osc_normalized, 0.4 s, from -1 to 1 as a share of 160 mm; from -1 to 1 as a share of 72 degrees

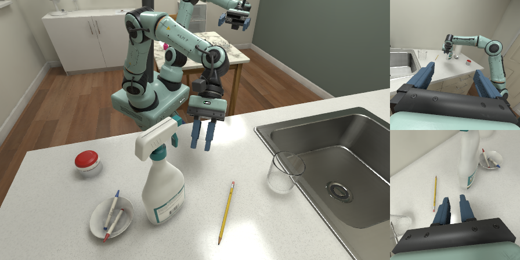R 423 -456 122, 18 -68 -71, -97 -25 0, 25. L 279 92 282, 14 -99 -7, -99 -15 8, 94. Camera 579 -776 487, -36 66 -66, 87 48 1

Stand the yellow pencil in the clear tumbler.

[0.438, -0.084, -0.297, 0.019, 0.000, -0.043, 0.36, 0.000, 0.000, 0.000, 0.000, 0.000, 0.000, -1.00]
